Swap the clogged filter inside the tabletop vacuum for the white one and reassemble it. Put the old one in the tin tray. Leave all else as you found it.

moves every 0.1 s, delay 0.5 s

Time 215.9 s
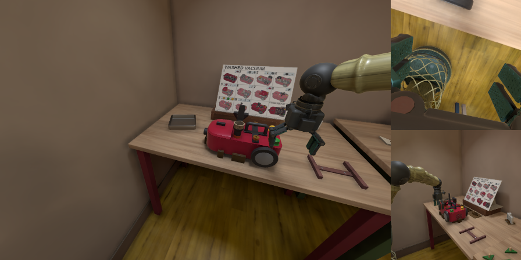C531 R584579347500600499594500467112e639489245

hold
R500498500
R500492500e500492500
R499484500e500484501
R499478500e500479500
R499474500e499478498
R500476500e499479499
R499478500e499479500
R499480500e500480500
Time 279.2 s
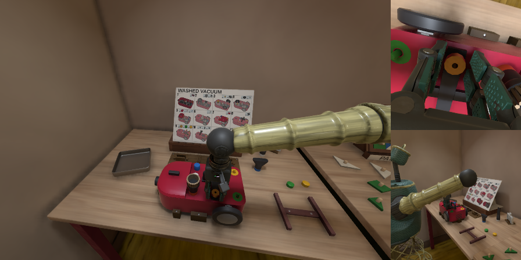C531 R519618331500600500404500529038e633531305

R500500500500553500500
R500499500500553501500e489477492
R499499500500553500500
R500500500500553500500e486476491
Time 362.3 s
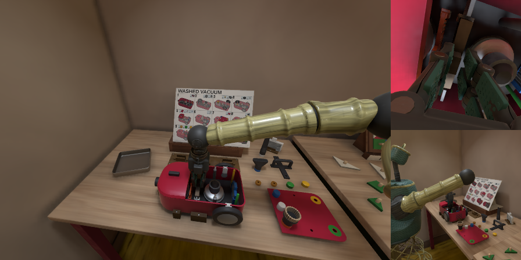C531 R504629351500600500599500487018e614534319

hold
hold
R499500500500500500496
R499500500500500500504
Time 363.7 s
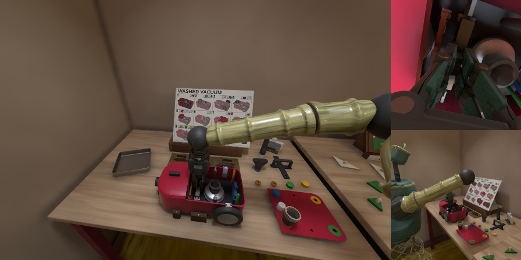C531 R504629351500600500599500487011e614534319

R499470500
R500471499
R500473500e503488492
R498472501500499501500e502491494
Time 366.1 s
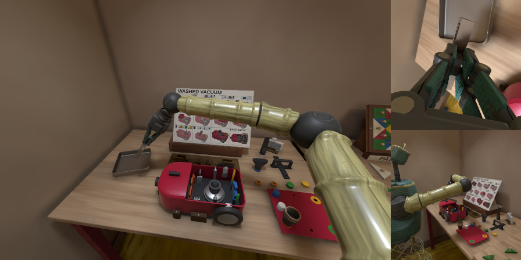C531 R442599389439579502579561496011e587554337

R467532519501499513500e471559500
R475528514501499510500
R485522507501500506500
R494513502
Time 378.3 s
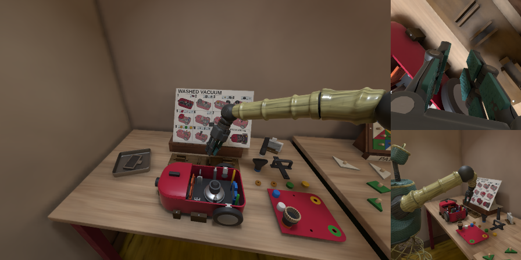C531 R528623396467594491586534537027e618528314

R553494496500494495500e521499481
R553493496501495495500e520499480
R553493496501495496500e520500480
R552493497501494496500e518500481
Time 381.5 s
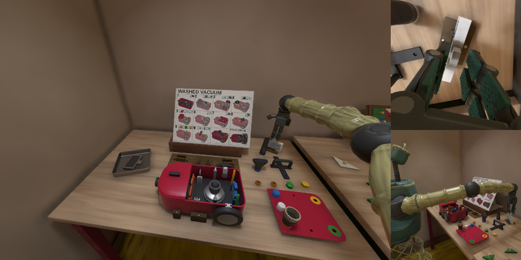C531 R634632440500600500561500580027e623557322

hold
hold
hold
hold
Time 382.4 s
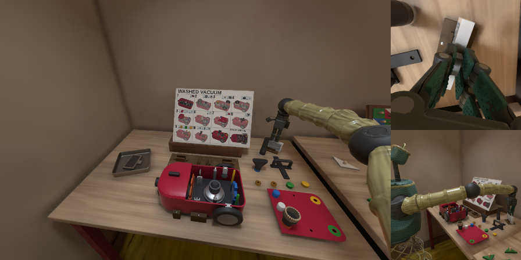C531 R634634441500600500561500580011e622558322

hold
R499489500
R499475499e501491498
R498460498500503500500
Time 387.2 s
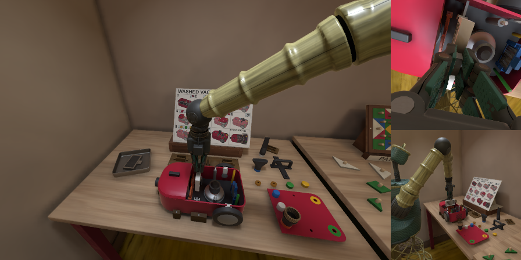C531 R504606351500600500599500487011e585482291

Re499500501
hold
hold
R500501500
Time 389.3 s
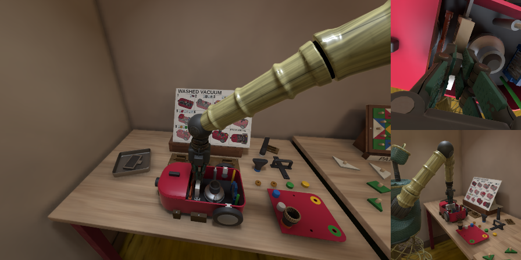C531 R504617351499600499599501488011e583486298

hold
R500502500
R500505500
R500506500
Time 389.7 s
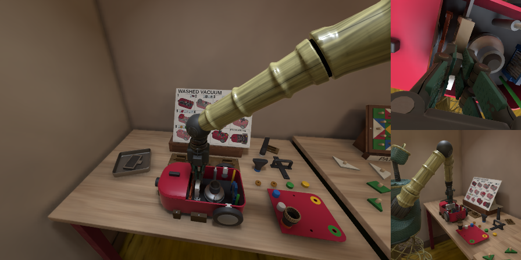C531 R504617351501600500599499488011e581485297

R500508500
R500511500
R500500500
hold
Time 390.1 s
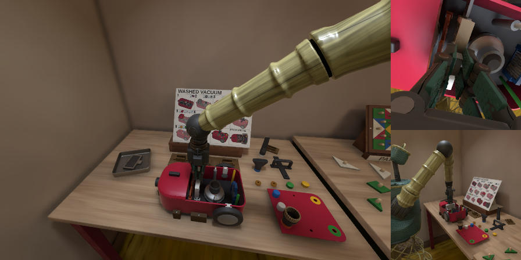C531 R504617351501600500599499488011e581485298

hold
hold
hold
hold
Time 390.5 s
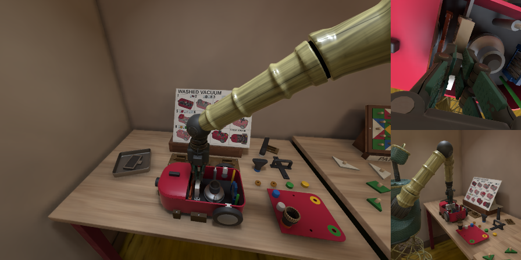C531 R504617352500600500599500488011e582486299

R502500500
R503499499
hold
hold
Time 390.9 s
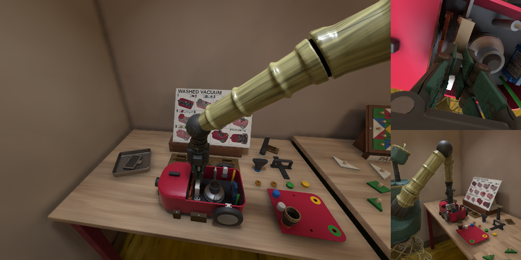C531 R504617352500600500599500488011e581485297

hold
hold
R500502500
R500504500
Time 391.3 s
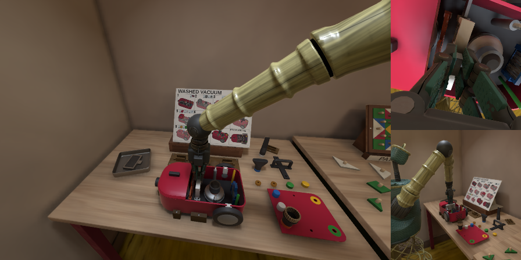C531 R504617351500600500599500488011e582485297

R500506500
R500506501
R500506501
R500506501
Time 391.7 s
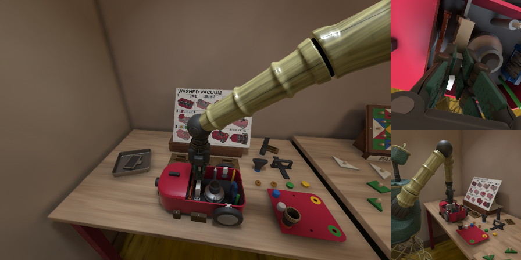C531 R504617351501600500599499488011e581485297

R501506500
R501506500
R501506501
R500506501
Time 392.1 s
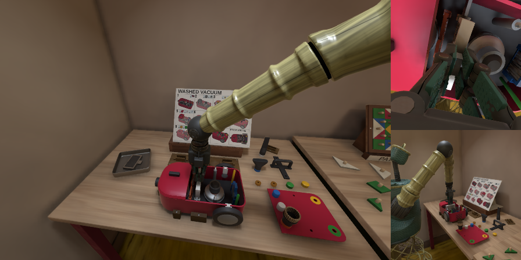C531 R504619351500600500599500487011e581486298

R500506501e497502503
R500506500e497502503
R501506500e497501503
R501506500e497501503
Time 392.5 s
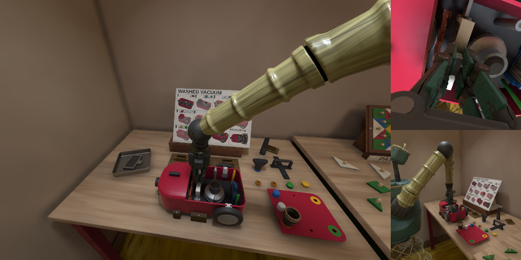C531 R505621351500600500599500487011e580486299

R501506500
R501507500
R501506500
R501506500
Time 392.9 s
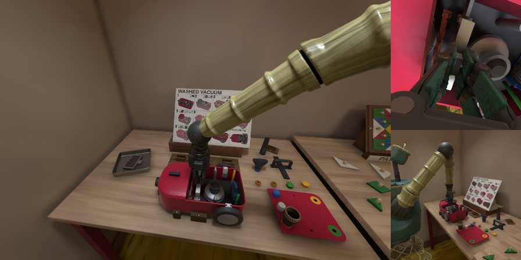C531 R504624351500600500599500487011e580488301

R501506500
R501506500
R501506500
R501507500
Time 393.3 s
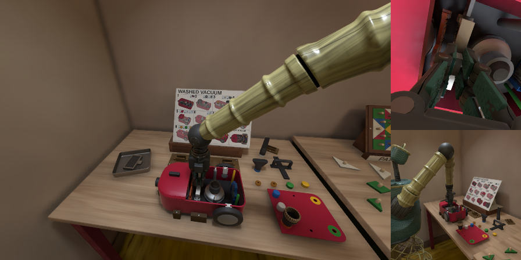C531 R504627351500600500599500487011e579489302

R501508500
R500500500500500500500
R501500500
hold
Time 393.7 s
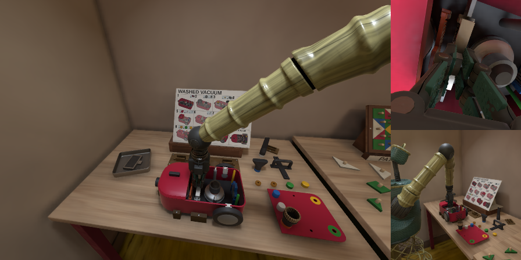C531 R504629351500600500599500487011e578489303

hold
hold
hold
R501500500500500499510
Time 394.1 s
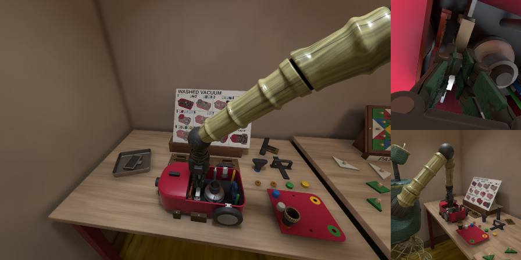C531 R504629351500600500599500487011e578489303

R501500500500500499507
hold
hold
hold
hold
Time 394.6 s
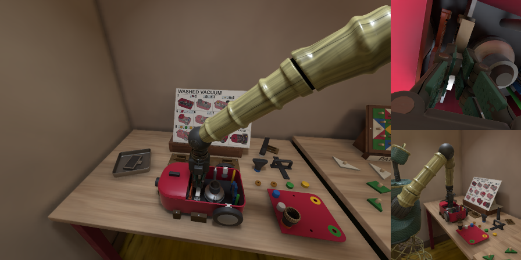C531 R504629351500600500599500487011e578489303

R500489500e505499491
R502477499500500500520e511495485
R511470497e520491481
R522470496e527489478
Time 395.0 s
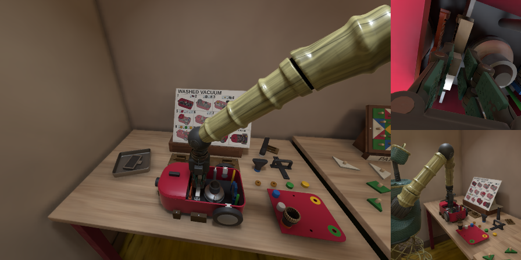C531 R505629351500600500599500487018e577489303

R535482493e534493478
R547494491e539497478
R552499490e540499477
R552499489e540500475
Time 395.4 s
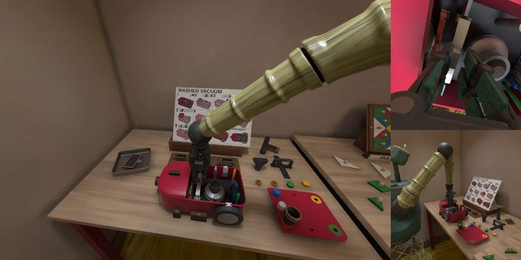C531 R506621351501600500599500487024e579486299

R552499489e539501474
R552500490500501499500e538503473
R551503490e536505474
R551506490e535507475
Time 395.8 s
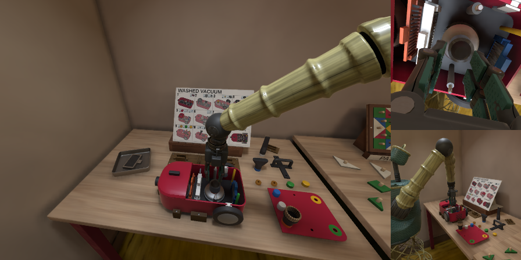C531 R522615348500600500599500487038e594483289

R551509490e533508476
R551511490e532510476
R552511490e532511475
R551511490e530512474
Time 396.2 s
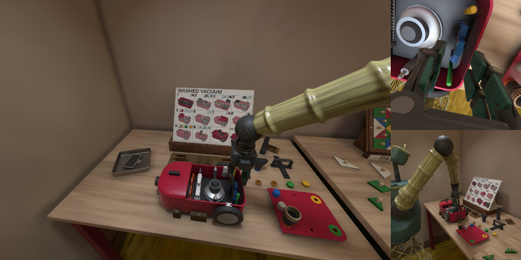C531 R545615343500600501599500487038e612484277

R550511490500501499500e529513474
R548513491e527514476
R536522493e518513490
R521530496e508512506
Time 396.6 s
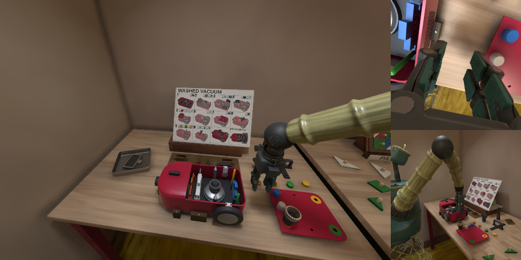C531 R568619338500600500599500487038e628488266

R509530499e502509514
R502525500e498507516
R499514500
hold
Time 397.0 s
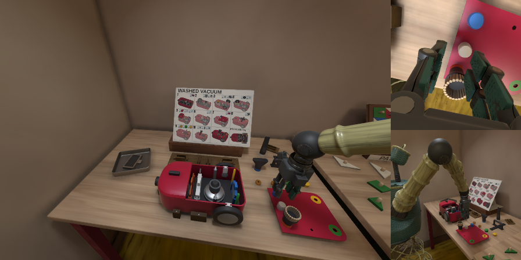C531 R590626334500600501599501486038e643496254

hold
hold
R500500500
R500503500
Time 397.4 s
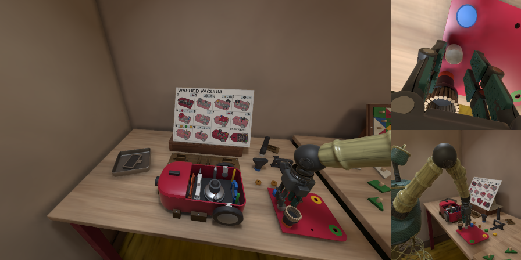C531 R593637333500600500599500486038e644499258

R499508500
R498512500499500500500
R498513500
R499510500500500501500
R500504500
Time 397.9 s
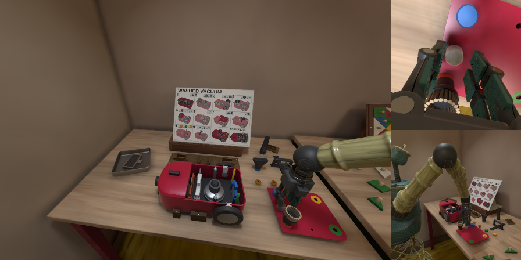C531 R592637333501600500599499486038e644499259

hold
hold
R499500500500500500479
hold
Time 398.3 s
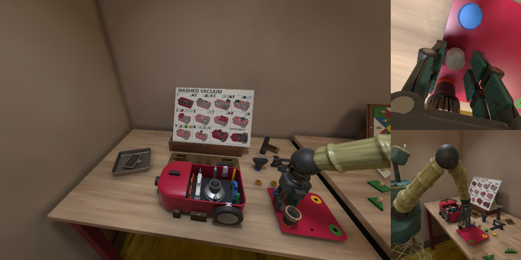C531 R592641333501600499599499486038e643500263

hold
hold
hold
hold
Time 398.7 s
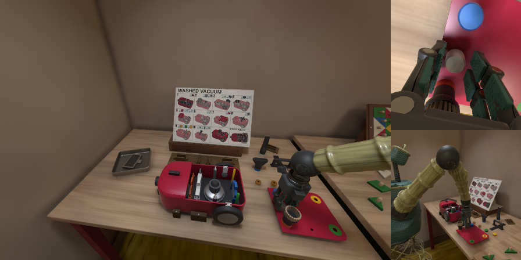C531 R592642333500600500599500486038e643501263

hold
hold
R498490500e501497495
R495478501e500493489
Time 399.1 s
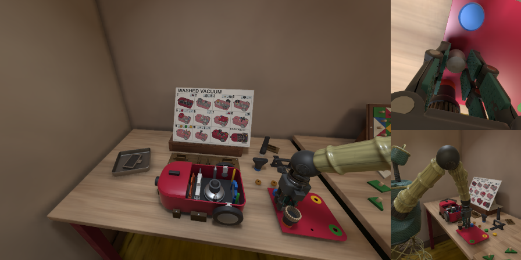C531 R592642333500600500599500486027e643501263

R484469503e492487491
R472464505e485483497
R465463507e480482502
R463464508e479482504
R463466508500499500500e479484505
R462466508e479484505
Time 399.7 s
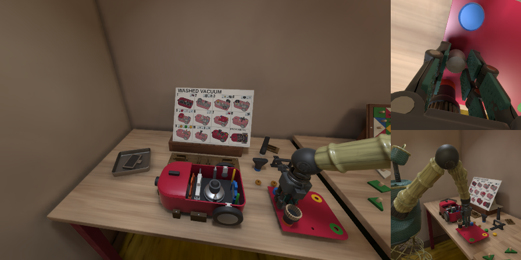C531 R591638333499600500599501486027e643500261

R459470508e477485508
R457474508e474486512
R454482509e470488518
R451490510e467491524
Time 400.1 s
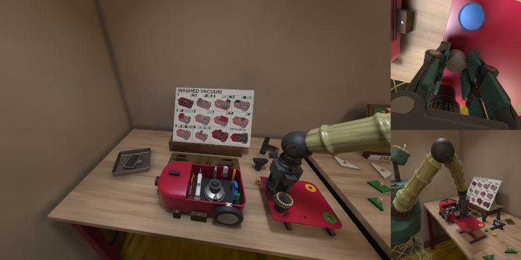C531 R578623336500600500599500486027e636492260

R450496511500499500500e465493527
R450497511e464494527
R450498510e463496526
R449498510e462497525
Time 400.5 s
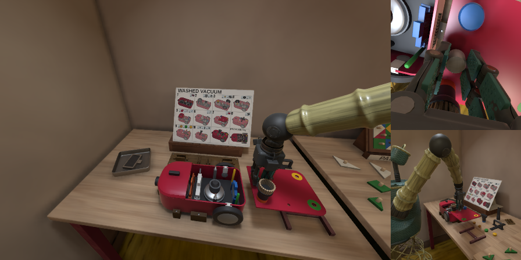C531 R560610340500600500599500486027e625485264

R449498510e462498524
R450499510e462500523
R451500510e462501522
R453501509e463503520
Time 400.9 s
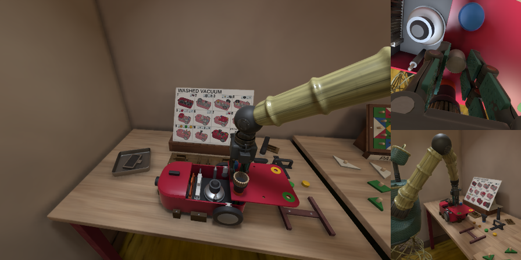C531 R538607344500600500599500487027e610481275

R466506507
R480512504
R493509502
hold
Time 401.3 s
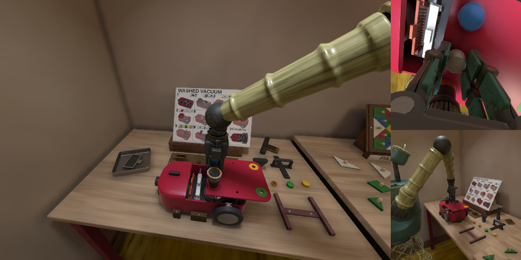C531 R516606349500600499599500487027e593480286

R500499500500499500500
hold
hold
hold
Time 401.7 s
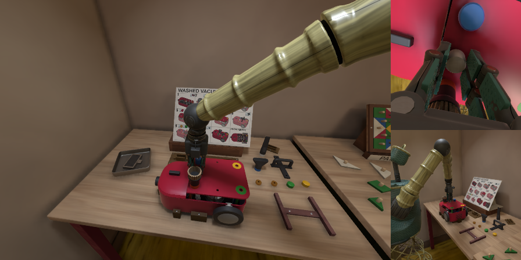C531 R501609352500600500599500487027e580482293

R501501500
R501504500500501499500
R500505500
R500505500
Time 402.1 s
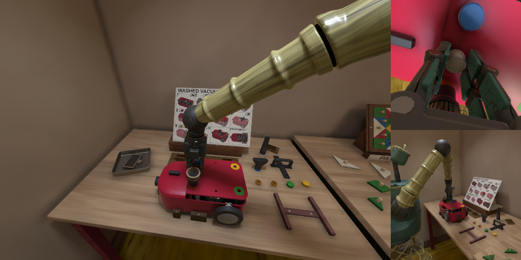C531 R500610352500600500599500488027e580482294

R500505499
R500505500
R501505500500500499500
R501505500
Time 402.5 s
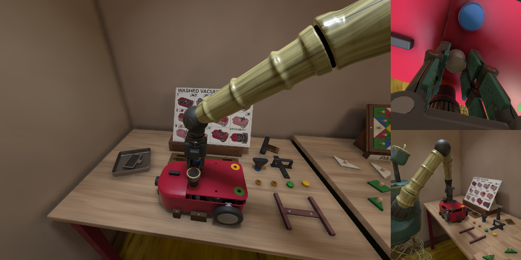C531 R501611352500600500599500487027e579482295

R501505500
R501505500
R500505500
R500505501e499502503
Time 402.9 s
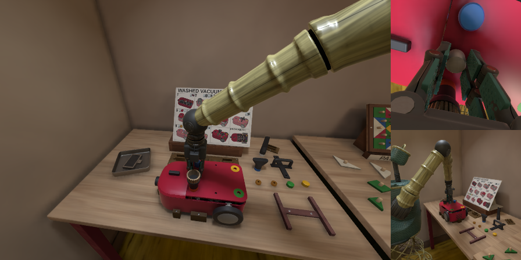C531 R501613352500600500599500487027e578483296

R500505500e500503504
R501505500
R501505500
hold
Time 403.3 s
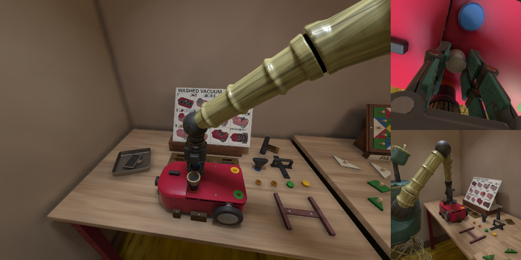C531 R501615352500600500599500487027e577483296

R500499500
hold
hold
hold
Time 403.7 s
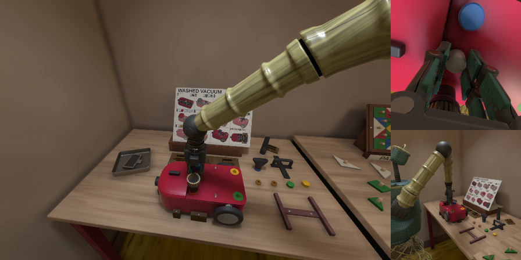C531 R501618352500600500599500487027e577485298

hold
hold
R501500500500500500511
hold
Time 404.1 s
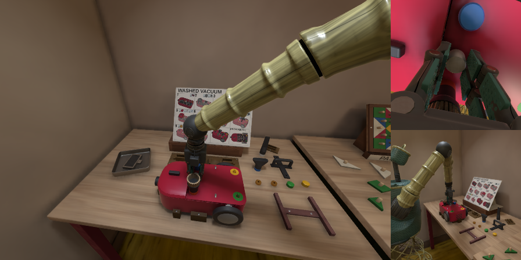C531 R501618352500600500599500487027e577485298

hold
R499500500
hold
hold
hold
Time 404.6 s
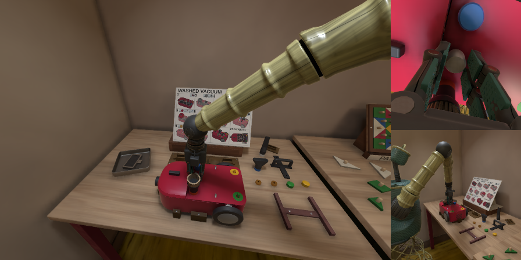C531 R501618352500600500599500487037e577485298

R500489500
R500477500
R500466500
R503461501500499500500e514490483
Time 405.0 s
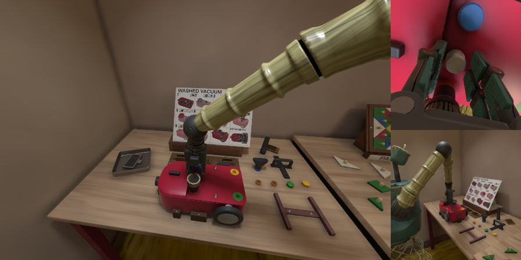C531 R501618352500600500599500487038e577485298

R517469506500494500500e526498488
R533483512500489500500e537506493
R543499516500485500500e541515499
R547508517500484499500e542520503
